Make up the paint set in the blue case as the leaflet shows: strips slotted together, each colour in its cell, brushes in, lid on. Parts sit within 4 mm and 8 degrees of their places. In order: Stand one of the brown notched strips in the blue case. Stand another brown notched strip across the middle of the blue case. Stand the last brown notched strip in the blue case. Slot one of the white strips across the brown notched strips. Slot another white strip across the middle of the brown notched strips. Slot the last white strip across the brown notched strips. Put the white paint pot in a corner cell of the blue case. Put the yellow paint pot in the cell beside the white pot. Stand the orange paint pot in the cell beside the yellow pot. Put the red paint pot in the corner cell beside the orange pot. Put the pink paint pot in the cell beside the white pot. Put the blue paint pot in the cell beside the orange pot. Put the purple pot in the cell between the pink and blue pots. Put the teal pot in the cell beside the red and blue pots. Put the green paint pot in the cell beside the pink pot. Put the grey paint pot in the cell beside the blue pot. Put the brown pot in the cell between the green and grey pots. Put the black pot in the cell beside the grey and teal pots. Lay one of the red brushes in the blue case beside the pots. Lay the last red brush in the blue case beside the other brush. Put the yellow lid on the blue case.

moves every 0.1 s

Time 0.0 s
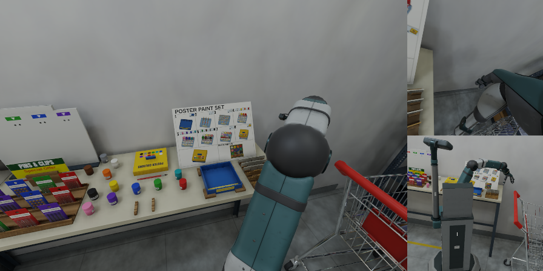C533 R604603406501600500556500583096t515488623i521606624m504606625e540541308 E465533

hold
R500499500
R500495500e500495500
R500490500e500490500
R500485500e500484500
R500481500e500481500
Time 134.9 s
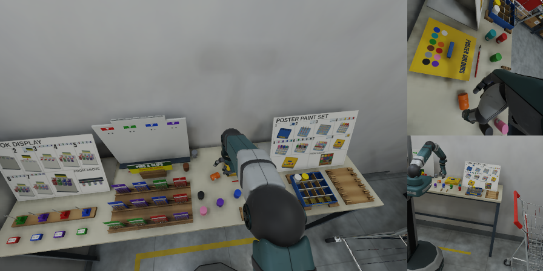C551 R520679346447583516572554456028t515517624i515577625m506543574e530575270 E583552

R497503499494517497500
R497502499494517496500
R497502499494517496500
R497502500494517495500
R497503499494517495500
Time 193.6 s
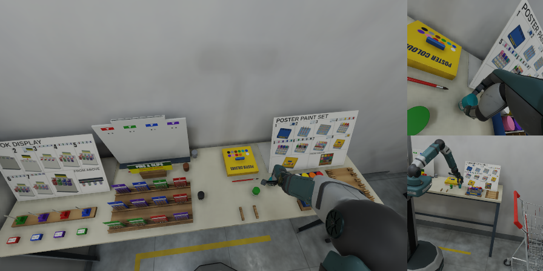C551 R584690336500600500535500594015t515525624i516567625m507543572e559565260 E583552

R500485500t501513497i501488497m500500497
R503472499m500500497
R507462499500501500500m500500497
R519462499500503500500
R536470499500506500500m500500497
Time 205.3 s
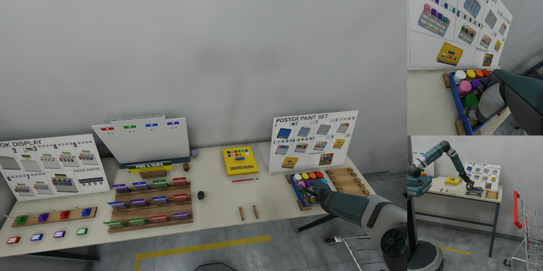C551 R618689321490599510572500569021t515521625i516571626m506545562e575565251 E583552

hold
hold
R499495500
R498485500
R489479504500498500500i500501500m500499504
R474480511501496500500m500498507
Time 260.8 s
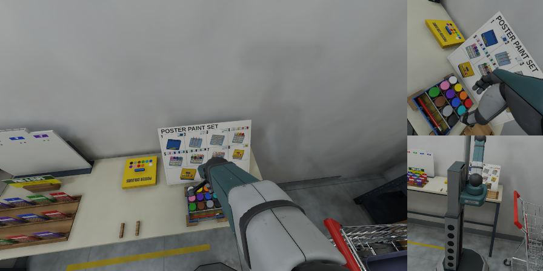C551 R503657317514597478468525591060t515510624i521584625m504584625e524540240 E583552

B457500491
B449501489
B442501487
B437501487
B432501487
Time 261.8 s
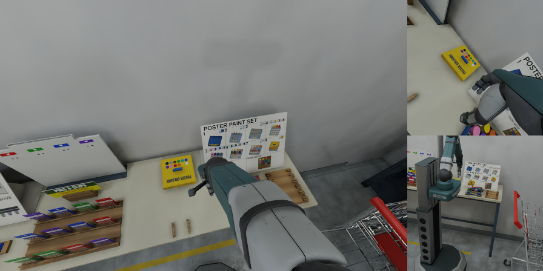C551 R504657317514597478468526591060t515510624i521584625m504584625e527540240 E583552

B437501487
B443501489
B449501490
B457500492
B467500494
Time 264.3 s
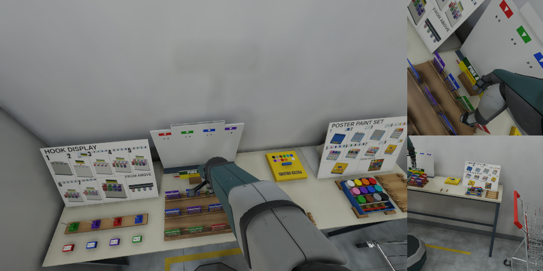C551 R504657317514596478468526591060t515510624i521584625m504584625e526540240 E583552

B462499508
B471500506
B482500503
B492500502
hold
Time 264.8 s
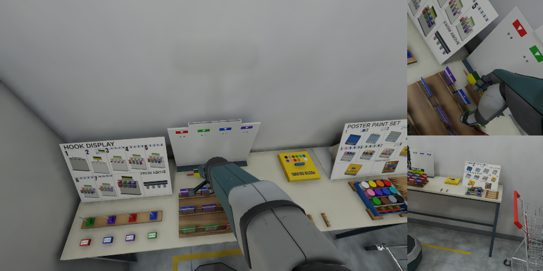C551 R504657317514597478468526591060t515510624i521584625m504584625e524540239 E583552

hold
hold
hold
R501495505498498499500
R502492511495496497500
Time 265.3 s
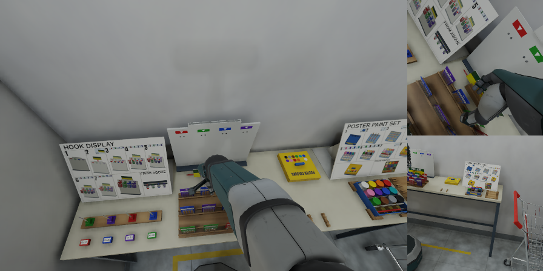C551 R504656318516596476466528590060t515510624i521584625m504584625e523540240 E583552

R501491519491494496500
R501494524488492495500
R502496527487491494500
R502497528486490495500
R502498527487490496500
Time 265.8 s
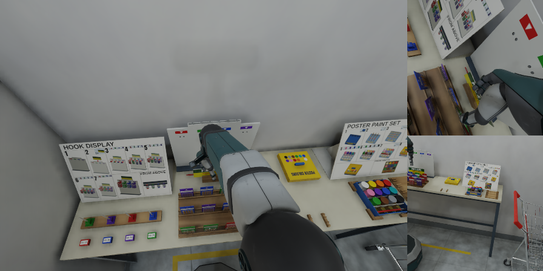C551 R505653330529587459457550576060t515510624i521584625m504584625e521551252 E583552

R502499525488491496500
R502499519490493498500
R502499512493496498500
R501499506497498499500
hold
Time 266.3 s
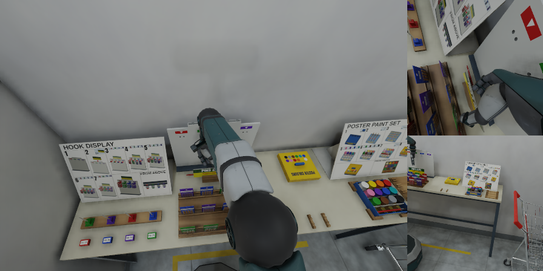C551 R506653337536580451453560564060t515510624i521584625m504584625e520565263 E583552

hold
hold
R500502501500497500500
R500505502501492500500
R499508504502488500500
R499509506502485500500
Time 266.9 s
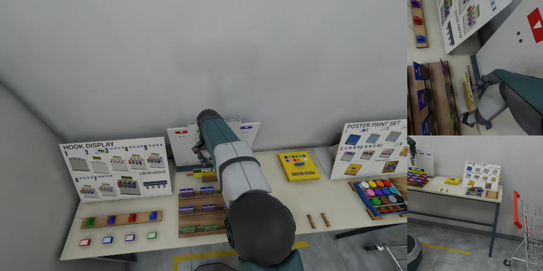C551 R506655339540581456447559560060t515510624i521584625m504584625e520566264 E583552

R499511507502482500500
R500512507502481500500
R500512506502481500500
R500512506503481500500
R499513506503481500500
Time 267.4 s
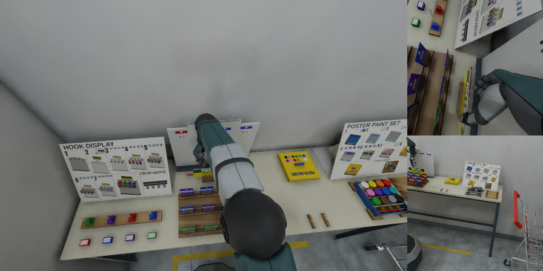C551 R507661343552582475430558542060t515510624i521584625m504584625e518570266 E583552

R500513506502481499500
R500514506502480499500
R500516507502480499500
R500521506502481499500
R500527506502482499500
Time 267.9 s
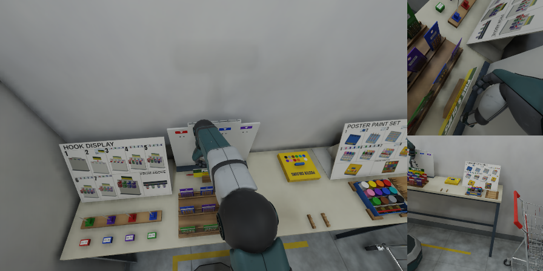C551 R507669347558581497420558517060t515510624i521584625m504584625e517574268 E583552

R501538505501486499500
R500545503499491499500
R500541501498496499500
R500531501499498500500
R500520501499499500500
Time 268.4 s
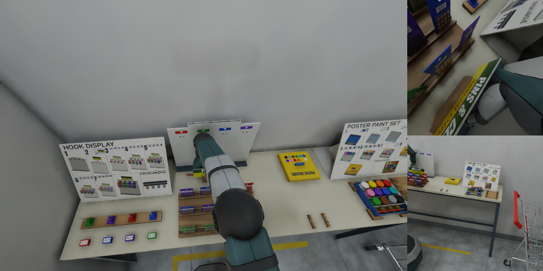C551 R507688349559581504419559504060t515510624i521584625m504584625e516587272 E583552

R500514500
R500507500
R500502500500500500500
hold
hold
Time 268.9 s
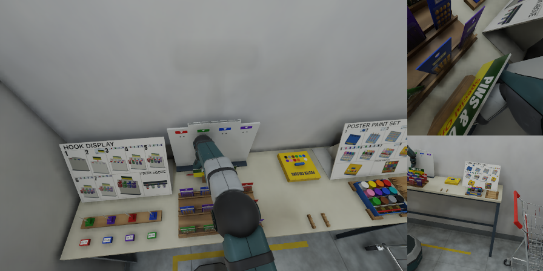C551 R507692349559580504419559503059t515510624i521584625m504584625e516591273 E583552

R511500501500501500500
R522500501500502500500
R532500502500502500500
R536500503500502500500
R537500503500502500500m501501500
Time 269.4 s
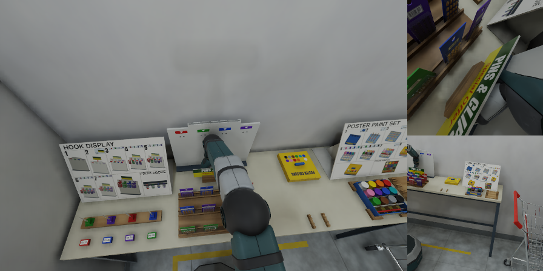C551 R518692350560580502420559505059t515510624i521584625m504584625e522590274 E583552

R538500503500502500500
R539500503
R539500503i499501500
R538500503500500500500
R538500503
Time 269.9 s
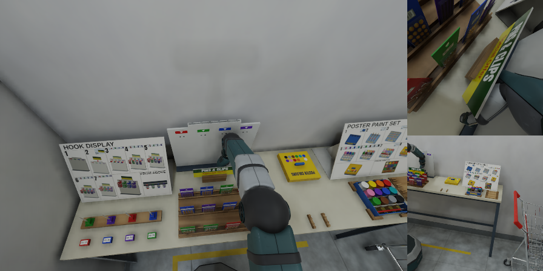C551 R538692352560580501420560507060t515509624i521584625m504585625e532589275 E583552

R538500502
R538500501500500500500
R538501501
R539501500500500500500
R539500499
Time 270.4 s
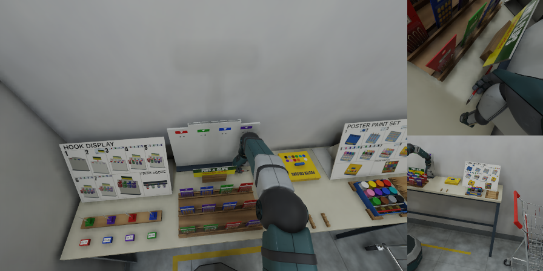C551 R557692352561580501421560507060t515509624i521584625m504584625e542591275 E583552

R539500499500500500500
R538500499
R538500498
R539500499500500500500
R539500499
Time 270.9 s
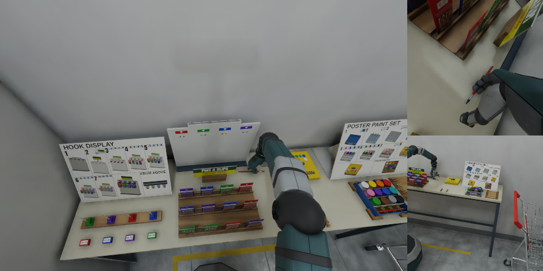C551 R577692351561579501421561507060t515509624i521585625m504584625e551595274 E583552

R538501499
R537501499m500501501
R532501499500500500500i499500500
R525500499
R514501500i499499499m500501500
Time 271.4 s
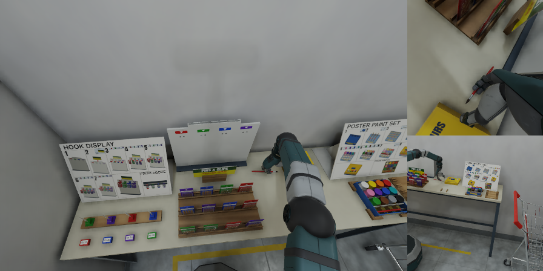C551 R594692351561579501421561506060t515509624i521585625m504584626e560602273 E583552

R505501500
hold
Ri500501500
Rm501501500
R500499500
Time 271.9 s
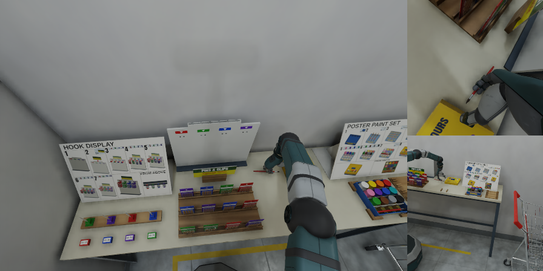C551 R595692351561579501421561507060t515509624i520583625m504584625e560602273 E583552

R500494500i501501501
R500488500
R500481499
R500478499
R500481500
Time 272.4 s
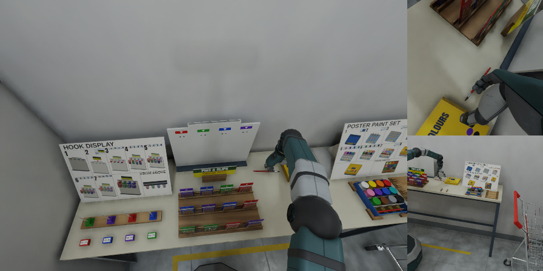C551 R595685351561579501421561507060t515509624i521585626m505585625e560597272 E583552

R500486500
R500492500500500500500
hold
hold
hold
Rt500499500i499501500m500499500
